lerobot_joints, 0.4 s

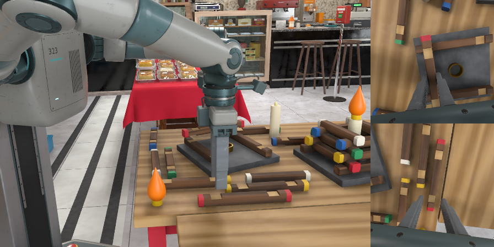R joints 115 34 -125 100 -72 67 36, 620 -215 866, 0 0 -100, 34 -94 0, 46. L joints 84 32 -78 113 88 -100 121, 543 116 871, 0 0 -100, 65 -76 0, 21. Torso joints 594. Base. Camera 746 -917 1213, -26 92 -30, 96 27 -2
{"right_j1.pos": 114.6, "right_j2.pos": 34.5, "right_j3.pos": -124.7, "right_j4.pos": 100.1, "right_j5.pos": -72.3, "right_j6.pos": 67.5, "right_j7.pos": 35.9, "right_grip.pos": 36, "left_j1.pos": 83.7, "left_j2.pos": 31.9, "left_j3.pos": -77.9, "left_j4.pos": 112.8, "left_j5.pos": 88.1, "left_j6.pos": -99.8, "left_j7.pos": 120.6, "left_grip.pos": 17, "t1.pos": 593.9, "forward.pos": 0.0, "left.pos": 0.0, "turn_left.pos": 0.0}

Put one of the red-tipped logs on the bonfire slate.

{"right_j1.pos": 110.7, "right_j2.pos": 33.8, "right_j3.pos": -125.8, "right_j4.pos": 99.6, "right_j5.pos": -75.5, "right_j6.pos": 64.3, "right_j7.pos": 37.1, "right_grip.pos": 36, "left_j1.pos": 82.1, "left_j2.pos": 31.9, "left_j3.pos": -78.8, "left_j4.pos": 112.7, "left_j5.pos": 86.2, "left_j6.pos": -98.8, "left_j7.pos": 120.8, "left_grip.pos": 0, "t1.pos": 593.9, "forward.pos": 0.0, "left.pos": -0.2, "turn_left.pos": 0.0}
